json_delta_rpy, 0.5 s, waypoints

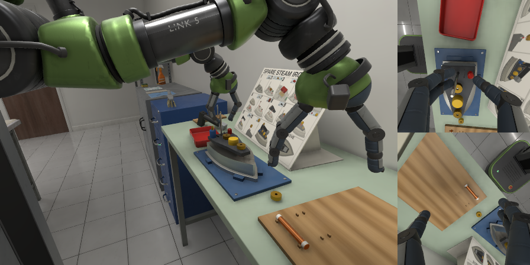R 511 -341 174, 0 0 -100, -77 64 0, 126, tips 0 -72 145, 12 71 147, -12 71 146. L 546 67 135, -2 5 -100, 100 -7 -2, 33, tips 0 26 145, 12 -24 147, -12 -25 147. Base. Camera 235 -558 344, 31 89 -35, 93 -35 -8

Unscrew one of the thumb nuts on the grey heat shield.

{"right": {"position": {"x": -0.1, "y": -0.1, "z": 0.0}, "thumb": {"thumb_x": 0.0, "thumb_y": 0.5, "thumb_z": -0.1}, "index": {"index_x": 0.0, "index_y": 0.6, "index_z": -0.3}, "middle": {"middle_x": 0.0, "middle_y": 0.4, "middle_z": -0.1}}, "left": {"position": {"x": -11.6, "y": -48.4, "z": -8.9}, "rotation": {"roll": -3.0, "pitch": -1.4, "yaw": -5.8}, "thumb": {"thumb_x": 0.0, "thumb_y": 0.3, "thumb_z": -0.1}, "index": {"index_x": 0.0, "index_y": -0.4, "index_z": 0.1}, "middle": {"middle_x": 0.0, "middle_y": 1.0, "middle_z": -0.2}}, "base": {"forward": -0.1, "left": 0.0, "turn_left": 0.0}}
